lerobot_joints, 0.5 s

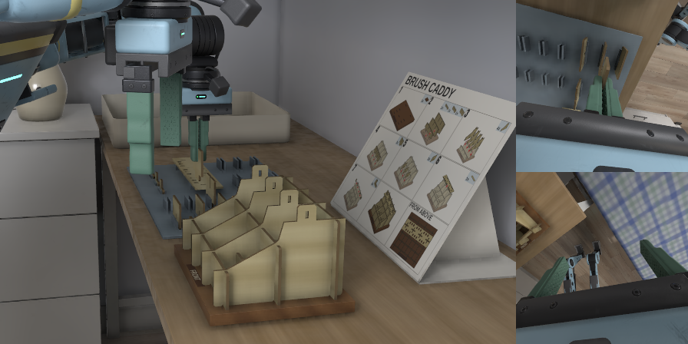R joints 145 54 -88 107 -70 105 -124, 462 -276 1041, 0 0 -100, 1 -100 0, 110. L joints 141 78 -105 130 95 -91 -16, 384 350 892, 0 1 -100, -93 -38 0, 3. Torso joints 339. Base. Camera 637 -994 1200, -10 96 -24, 99 11 2
{"right_j1.pos": 145.1, "right_j2.pos": 54.3, "right_j3.pos": -88.1, "right_j4.pos": 107.4, "right_j5.pos": -69.8, "right_j6.pos": 105.4, "right_j7.pos": -124.3, "right_grip.pos": 100, "left_j1.pos": 141.2, "left_j2.pos": 77.8, "left_j3.pos": -105.2, "left_j4.pos": 130.2, "left_j5.pos": 95.3, "left_j6.pos": -90.7, "left_j7.pos": -15.9, "left_grip.pos": 3, "t1.pos": 338.7, "forward.pos": 0.0, "left.pos": 0.0, "turn_left.pos": 0.0}

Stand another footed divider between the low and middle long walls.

{"right_j1.pos": 145.1, "right_j2.pos": 54.3, "right_j3.pos": -88.1, "right_j4.pos": 107.5, "right_j5.pos": -69.8, "right_j6.pos": 105.4, "right_j7.pos": -124.3, "right_grip.pos": 100, "left_j1.pos": 140.0, "left_j2.pos": 54.2, "left_j3.pos": -102.2, "left_j4.pos": 123.3, "left_j5.pos": 100.4, "left_j6.pos": -87.0, "left_j7.pos": -0.2, "left_grip.pos": 0, "t1.pos": 338.6, "forward.pos": -0.2, "left.pos": -0.2, "turn_left.pos": 0.0}
